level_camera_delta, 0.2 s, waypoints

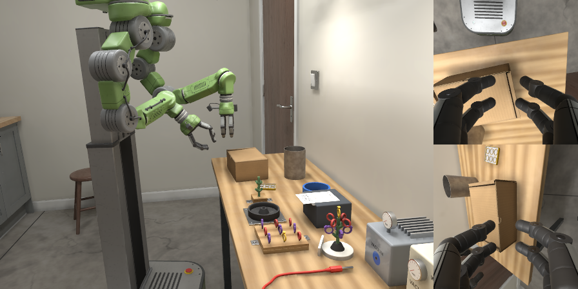R -51 354 1456, 67 74 8, -73 67 -10, 28, tips 19 -22 147, 18 22 146, -18 22 146, -18 -22 146. L 34 345 1574, 0 100 0, 10 0 100, 34, tips 19 27 146, 18 -23 146, -18 -23 146, -18 23 146. Base. Camera 1315, -1 24 97, 100 5 0

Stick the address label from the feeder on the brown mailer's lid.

R500500500500500500501t500500500i500499500m500499500r500500500 L500500500500500500482t500490498i500512497m500512497r500488497 B500500500
